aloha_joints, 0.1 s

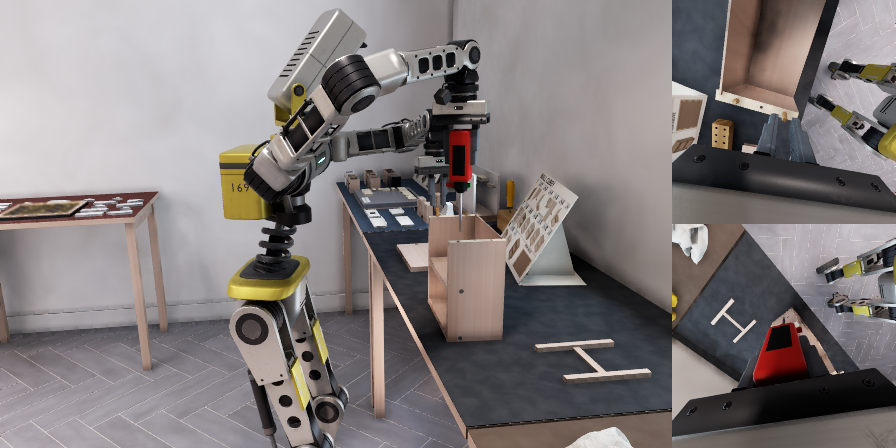R joints 135 28 -112 84 -53 96 154, 443 -139 1240, 1 0 -100, -97 23 -1, 42. L joints 89 43 -74 114 96 -100 -2, 391 138 1086, 3 -7 -100, -96 -28 -1, 17. Torso joints 464. Base. Camera 420 -1414 1432, -19 95 -25, 98 18 -3
[1.562, 0.751, -1.293, 1.996, 1.674, -1.749, -0.031, 0.16, 2.356, 0.494, -1.951, 1.469, -0.917, 1.680, 2.682, 0.38, 0.464, 0.000, 0.000, 0.000]

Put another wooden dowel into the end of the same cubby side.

[1.625, 0.701, -1.360, 1.954, 1.702, -1.781, -0.016, 0.16, 2.359, 0.492, -1.947, 1.462, -0.914, 1.687, 2.680, 0.29, 0.462, 0.000, 0.000, 0.000]
